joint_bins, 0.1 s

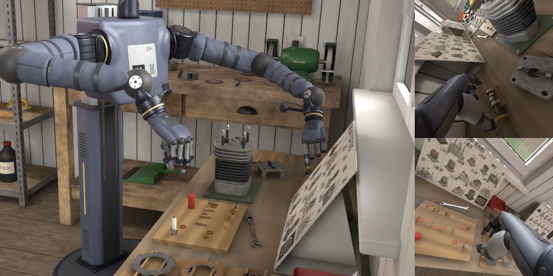R joints 94 66 -98 102 72 -52 31, 585 -319 172, 0 0 -100, 98 21 0, 10, tips 15 29 124, 15 64 125, 7 44 74, -10 40 66, -21 39 60. L joints 69 50 -81 73 104 -48 -57, 627 273 50, 15 6 -99, -41 91 0, 72, tips 15 13 123, 15 -106 123, 6 -43 74, -10 -40 66, -21 -39 60. Torso joints 641. Base. Camera 1395 -1182 608, -61 74 -29, 76 65 4

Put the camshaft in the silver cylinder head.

128 128 128 128 128 128 128 27 128 128 128 128 128 128 128 128 128 128 128 128 128 128 128 127 127 127 126 126 130 132 193 128 128 128 128 128 128 128 128 128 128 128 128 128 128 128 128 128 128 128
